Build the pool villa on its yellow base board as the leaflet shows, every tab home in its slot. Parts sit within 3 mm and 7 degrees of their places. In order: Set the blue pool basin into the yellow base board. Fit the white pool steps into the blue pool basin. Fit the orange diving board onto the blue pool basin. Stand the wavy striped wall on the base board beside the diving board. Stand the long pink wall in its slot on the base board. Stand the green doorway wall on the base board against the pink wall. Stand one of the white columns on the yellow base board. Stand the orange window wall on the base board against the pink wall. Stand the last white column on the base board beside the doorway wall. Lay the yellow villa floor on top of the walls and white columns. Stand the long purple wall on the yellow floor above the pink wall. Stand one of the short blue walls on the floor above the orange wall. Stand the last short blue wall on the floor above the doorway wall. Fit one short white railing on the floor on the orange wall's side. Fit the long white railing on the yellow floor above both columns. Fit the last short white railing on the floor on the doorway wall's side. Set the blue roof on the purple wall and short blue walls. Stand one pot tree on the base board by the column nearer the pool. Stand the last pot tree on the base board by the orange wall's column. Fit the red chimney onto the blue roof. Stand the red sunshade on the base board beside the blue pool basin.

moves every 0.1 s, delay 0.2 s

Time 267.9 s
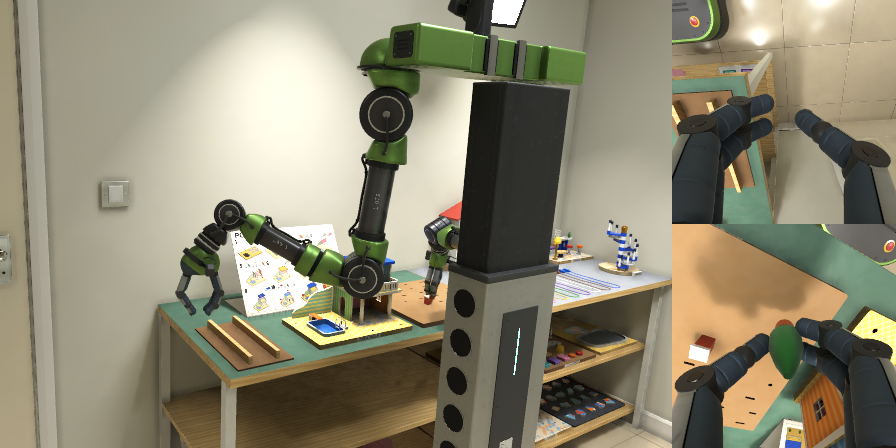C511 R587640711490600502454497411019t500481645i512518647m488516646e626588619 L421616574500600500408500460018t500518646i512483647m488483647e518590576

R444482453
R444481453
R444481454
R443482453
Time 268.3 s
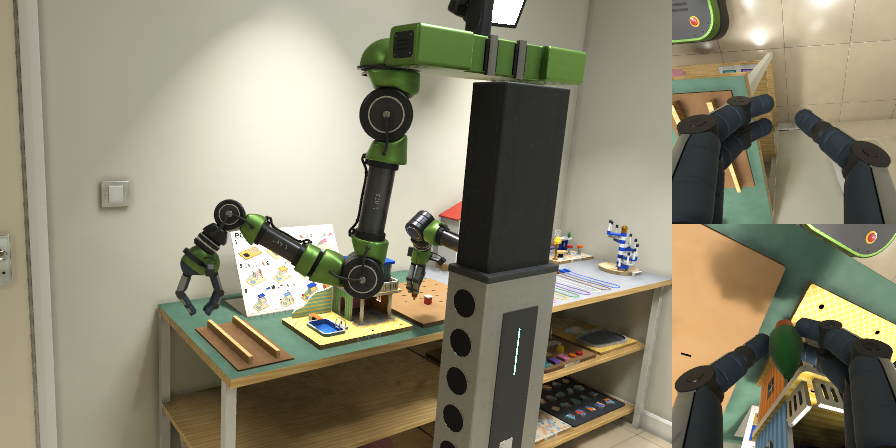C511 R569634698490600502454497411019t500481645i512518647m488516646e631588623 L421616574500600500408500460018t500518646i512483647m488483647e518590576

R443485453
R444491453
R450504457
R457519463
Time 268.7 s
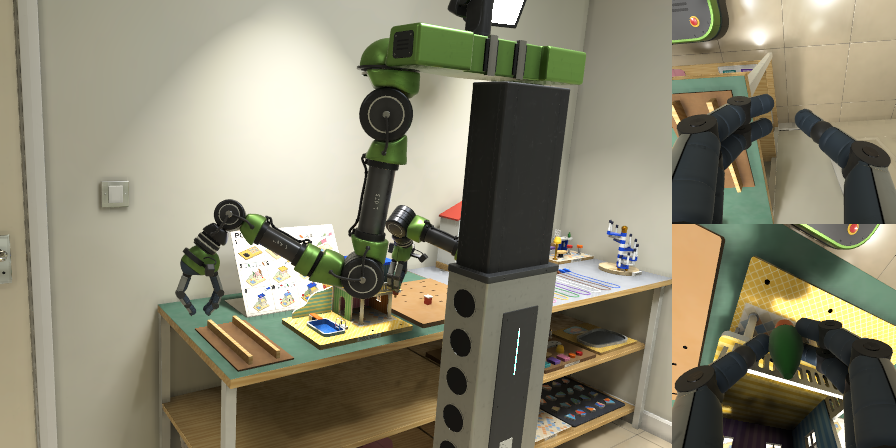C511 R551629685490599502454497411019t500481645i512518647m488516646e627589631 L421616574500600500408500460018t500518646i512483647m488483647e518590576

R469537473
R480551482
R490556490
R496553495
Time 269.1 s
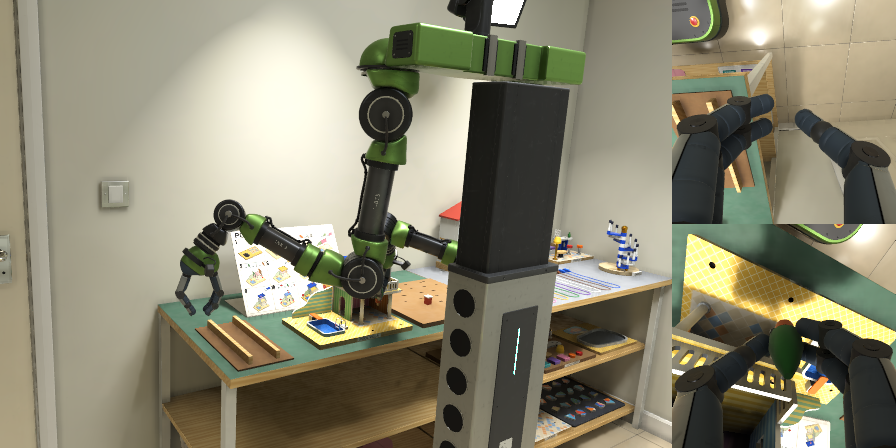C511 R538635675490600501454497411019t500481645i512518647m488516646e619590636 L421616574500600500408500460018t500518646i512483647m488483647e518590576

R499537498
R501521499
hold
hold
